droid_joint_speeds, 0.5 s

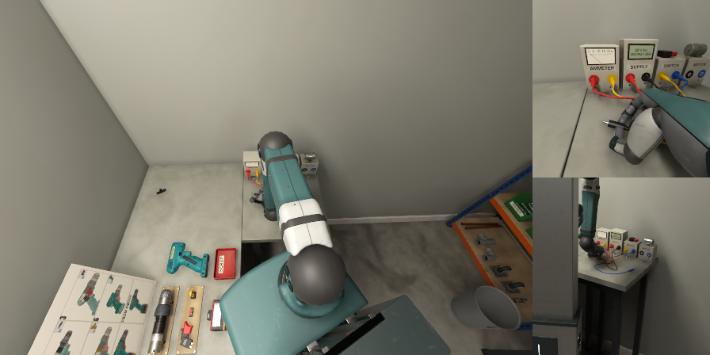R joints 16 82 106 -62 53, 561 -105 -2, 55 34 -76, 57 -82 3, 1, tips 18 34 106, 19 56 108, 6 44 67. Torso joints 886. Base. Camera 6 138 950, 53 -28 -80, -47 -88 0

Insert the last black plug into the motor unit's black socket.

[-0.02, -0.11, 0.16, -0.06, 0.02, 0.99, 0.001, 0.020, -0.011, 0.004, -0.016, -0.012, 0.000, 0.001, -0.008, 0.000, 0.000, 0.000, 0.000]
